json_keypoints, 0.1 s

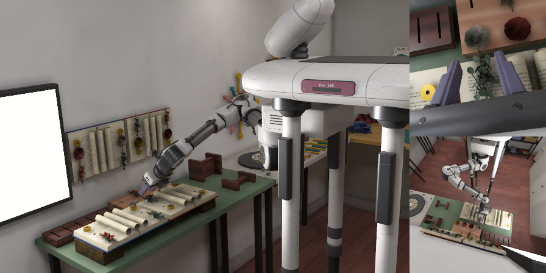R 757 118 117, 70 1 -72, 2 -100 0, 44. Base. Camera -456 1153 723, 64 -73 -25, -76 -65 -5
{"arm": {"points": [673.8, 117.5, 203.4, 756.7, 150.3, 117.0, 757.7, 86.5, 117.3]}, "base": [0.0, 0.0, 0.000]}

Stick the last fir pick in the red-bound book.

{"arm": {"points": [719.8, 105.3, 216.4, 802.7, 139.7, 130.0, 803.7, 72.9, 130.3]}, "base": [-0.2, 0.0, 0.000]}
